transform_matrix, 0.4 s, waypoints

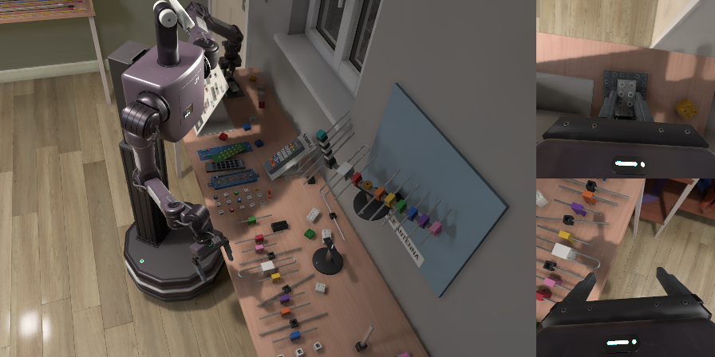R 436 -399 109, 45 -19 -88, -39 -92 0, 110. L -63 736 51, -20 20 -96, 71 70 0, 30. Base. Camera 797 -1141 1448, -20 66 -73, 92 37 9
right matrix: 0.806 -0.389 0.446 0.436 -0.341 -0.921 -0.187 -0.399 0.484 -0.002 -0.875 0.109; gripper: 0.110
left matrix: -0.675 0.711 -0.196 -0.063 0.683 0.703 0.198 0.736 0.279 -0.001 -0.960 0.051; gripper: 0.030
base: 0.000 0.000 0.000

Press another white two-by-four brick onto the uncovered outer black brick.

left matrix: -0.676 0.710 -0.195 -0.064 0.682 0.704 0.197 0.734 0.278 0.000 -0.961 0.052; gripper: 0.020
